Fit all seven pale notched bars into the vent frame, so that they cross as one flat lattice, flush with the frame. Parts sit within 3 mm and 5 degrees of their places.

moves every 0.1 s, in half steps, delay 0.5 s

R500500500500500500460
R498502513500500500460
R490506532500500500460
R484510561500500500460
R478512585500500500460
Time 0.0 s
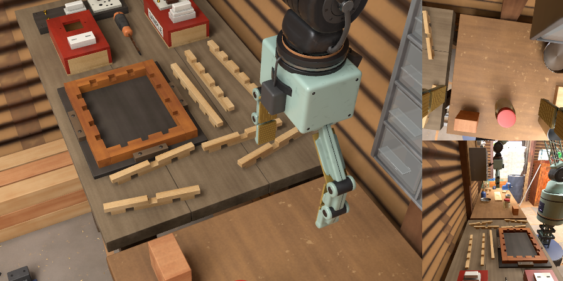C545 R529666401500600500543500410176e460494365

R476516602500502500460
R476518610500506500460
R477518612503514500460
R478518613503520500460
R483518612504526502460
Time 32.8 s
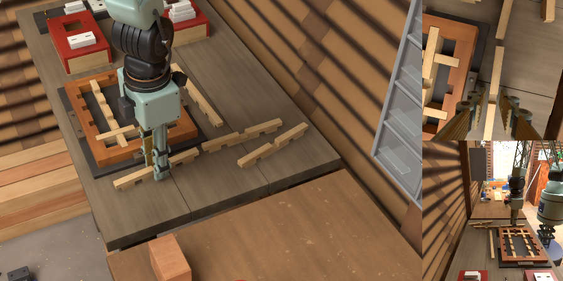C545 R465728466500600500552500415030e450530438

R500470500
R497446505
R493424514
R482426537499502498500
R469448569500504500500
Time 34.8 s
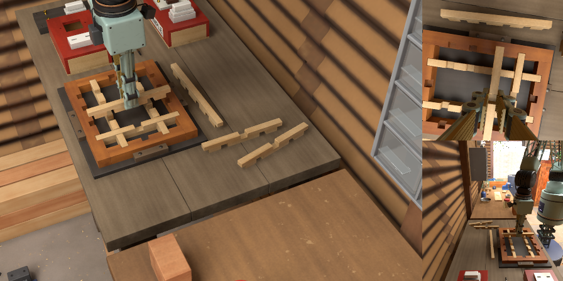C545 R446716508500600499545499411015e428531448

R500514500
R501520502500502500500
R500518500
R500518500
R500516500
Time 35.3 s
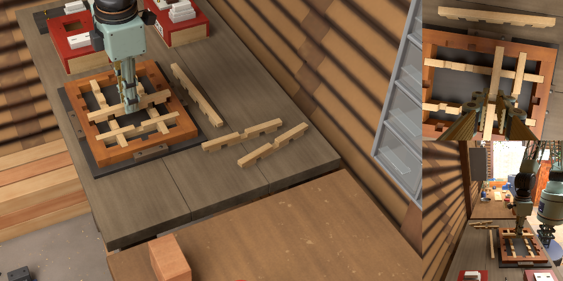C545 R446718507500600500545500411015e429532449

R500518500
R500518500
hold
hold
R500502500
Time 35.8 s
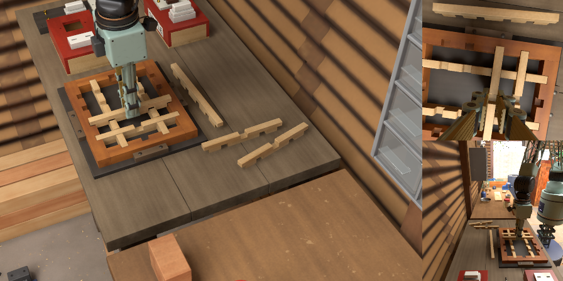C545 R446722507500600500544500410015e429535452

hold
R500502500500500500515
hold
hold
hold
R500500500
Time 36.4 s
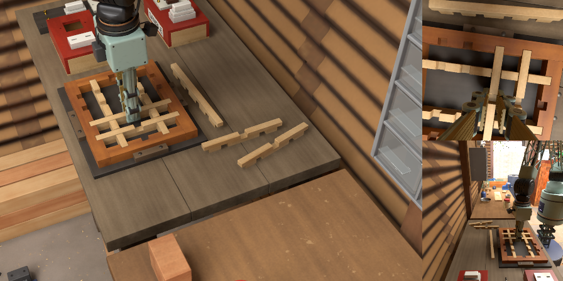C545 R446725507500600500544500410015e430537453

hold
R500490500
R500472500
R507450499
R520432496500498500500
R545436488500496500500
R575458480498494501500
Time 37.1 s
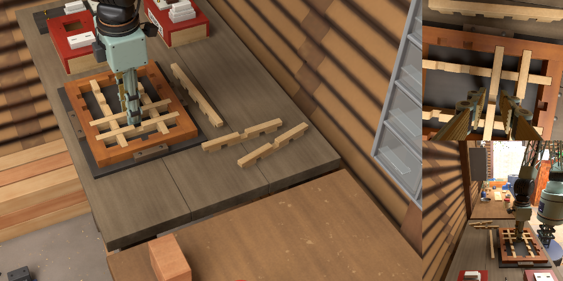C545 R446726507500600500544500410031e430538453

R597484475498494501500
R607498474498492501500
R607500472499492498500
R607502472499492498500
R606500473500492497500
